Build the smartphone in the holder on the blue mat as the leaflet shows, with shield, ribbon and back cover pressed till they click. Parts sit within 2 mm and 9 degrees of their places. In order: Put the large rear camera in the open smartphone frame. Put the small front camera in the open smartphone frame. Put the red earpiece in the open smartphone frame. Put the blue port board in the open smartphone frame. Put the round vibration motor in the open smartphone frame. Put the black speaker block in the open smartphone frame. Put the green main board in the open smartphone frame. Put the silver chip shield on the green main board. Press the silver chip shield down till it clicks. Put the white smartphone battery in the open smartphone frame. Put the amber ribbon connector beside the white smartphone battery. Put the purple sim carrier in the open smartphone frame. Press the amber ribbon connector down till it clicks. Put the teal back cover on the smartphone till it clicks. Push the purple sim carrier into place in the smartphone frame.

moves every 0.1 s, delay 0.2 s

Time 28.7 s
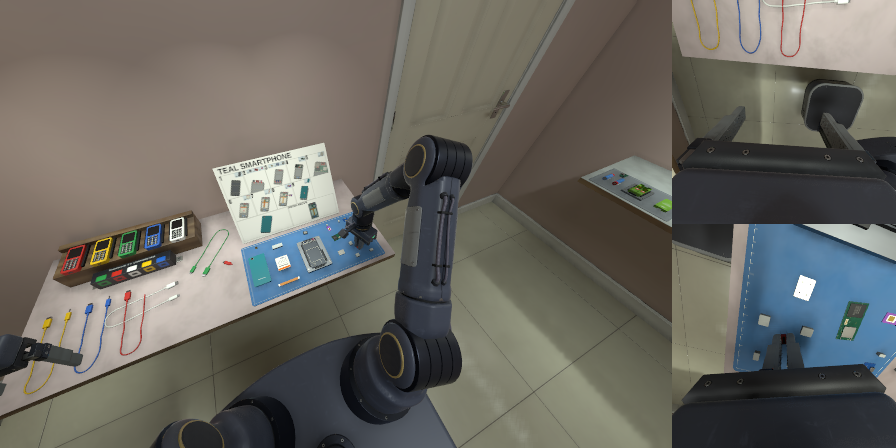C551 R524682374500600500429500571007e547560334 L358630264500600500592500540110e414536222 E476550

R500500499
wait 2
R501493500
R498488500501501500500
R486484501502504502500
R471485502502507503500
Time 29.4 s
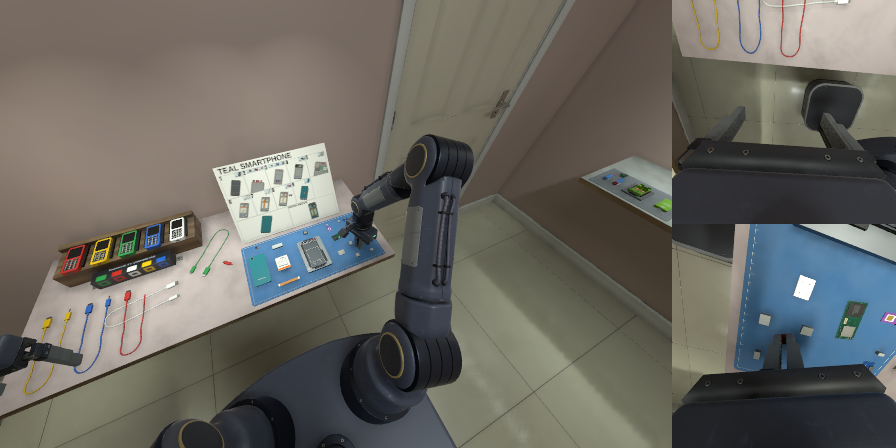C551 R524681374500600500429500571007e547559334 L358630264500600500592500540110e414536222 E476550

R457488504503510504500
R448492504503511505500
R446496505503511505500
R446498505503511505500
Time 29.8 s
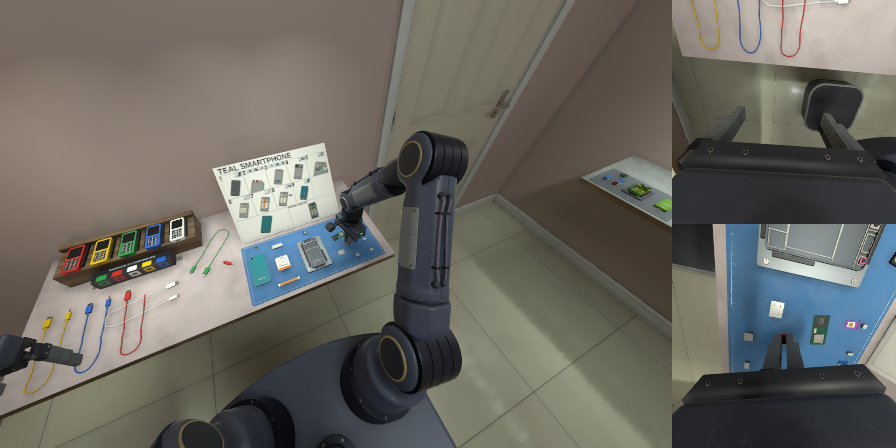C551 R510676375496600504438494578007e543557332 L358630264500600500592500540110e414536222 E476550

R445500505503511505500
R447501504503511506500
R453505504503510506500
R465507503502508504500
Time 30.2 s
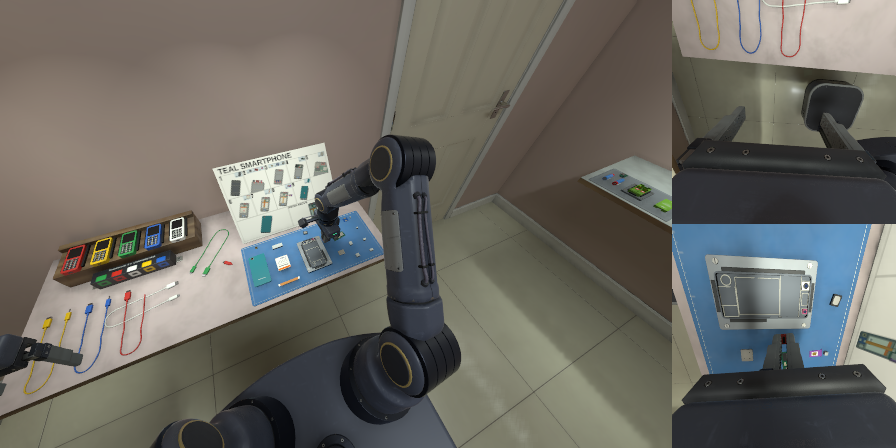C551 R487675378490599509452487587007e530558333 L358630264500600500592500540110e414536222 E476550

R481505502
R494501500501501501500
hold
R501499499
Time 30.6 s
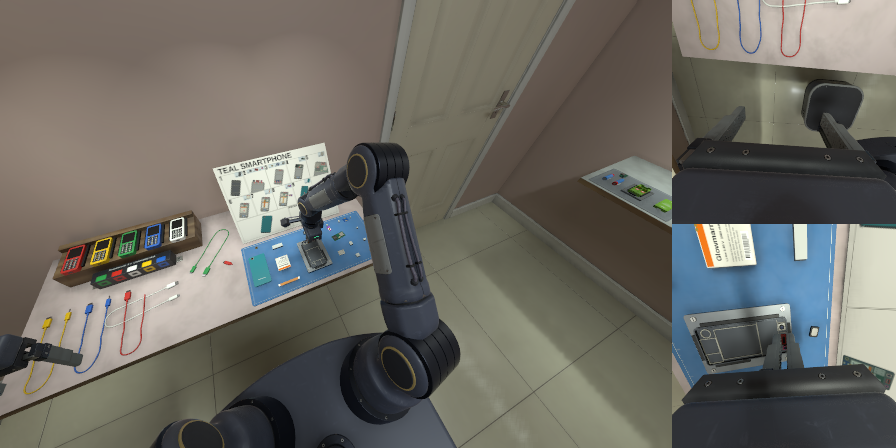C551 R475678379486598512461483590007e520562334 L358630263500600500592500540110e415536222 E476550

hold
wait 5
R502500500
hold
hold
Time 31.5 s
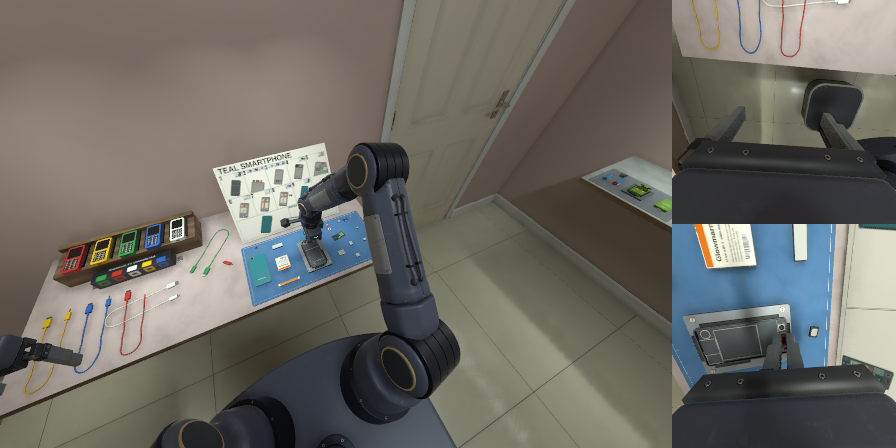C551 R475678379486598513460483590007e520562334 L358630264500600500592500540110e414536222 E476550

R501499500
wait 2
R501502500502500501500
R501504500503499502500
R501504499
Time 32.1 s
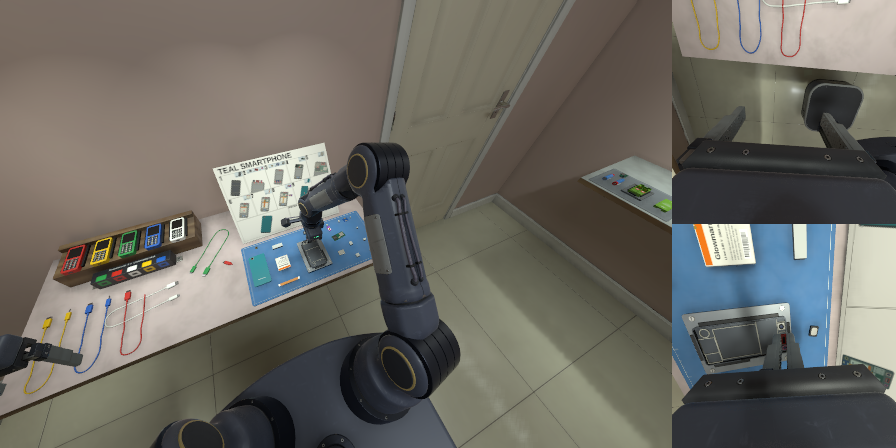C551 R475678379486598513460482590007e520562334 L358630264500600500592500540110e414536222 E476550

R501503499
R501501500501500500500
hold
R503500499
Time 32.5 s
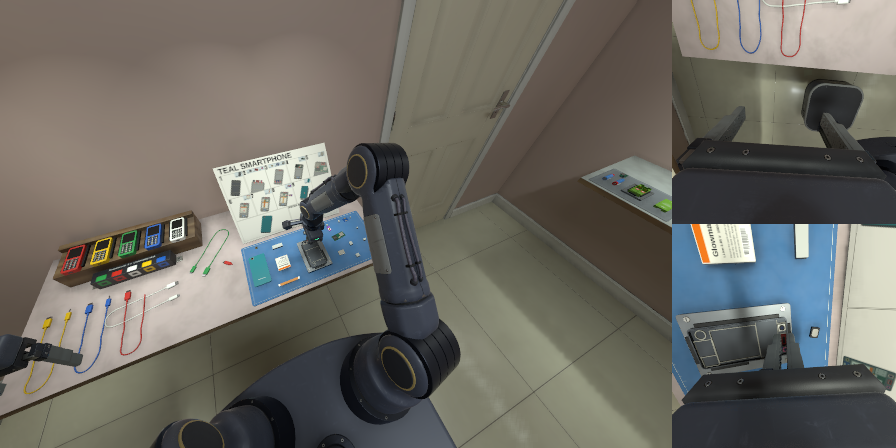C551 R475679379484598515460480589007e520562334 L358630264500600500592500540110e414536222 E476550

R504500499
R504500499501500498500
R502500499501501496500
R501501499502501495500
